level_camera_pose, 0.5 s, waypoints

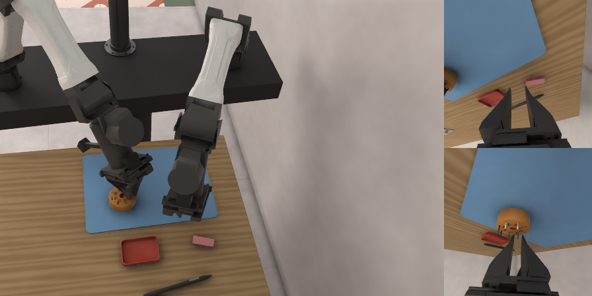R -88 890 578, 45 80 -40, 66 0 75, 14. L 45 877 527, -2 93 -38, 98 -5 -20, 28. Camera 1732, 11 77 63, 99 -14 0
R478723395545580460566500575014 L511719382498593462598495480028

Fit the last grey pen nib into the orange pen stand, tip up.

R476712397546579459566500575014 L520712384498592461598495481028
